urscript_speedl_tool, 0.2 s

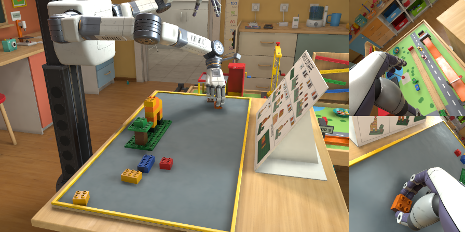R 176 485 1237, 0 100 -1, 3 -1 -100, 29, tips 15 23 125, 23 68 125, 7 67 126, -10 40 66, -22 39 59. L 154 179 1655, 0 100 0, -97 0 25, 96, tips 15 12 123, 21 -106 124, 4 -106 125, -13 -107 122, -28 -104 102. Camera 517, -1 40 91, 100 1 0

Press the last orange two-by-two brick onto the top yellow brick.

speedl(in_tool([0.000, 0.000, 0.000, 0.00, 0.00, 0.00]), a=5) # right
rq_move(178) # right
set_thumb([0.000, 0.000, 0.000]) # right
set_index([0.000, -0.006, 0.000]) # right
set_middle([0.000, 0.000, 0.000]) # right
set_ring([0.000, 0.000, 0.000]) # right
set_little([0.000, 0.000, 0.000]) # right
speedl(in_tool([0.000, 0.000, 0.000, 0.00, 0.00, 0.00]), a=5) # left
rq_move(0) # left
set_thumb([0.000, 0.000, 0.000]) # left
set_index([0.000, 0.000, 0.000]) # left
set_middle([0.000, 0.000, 0.000]) # left
set_ring([0.000, 0.000, 0.000]) # left
set_little([0.000, 0.000, 0.000]) # left
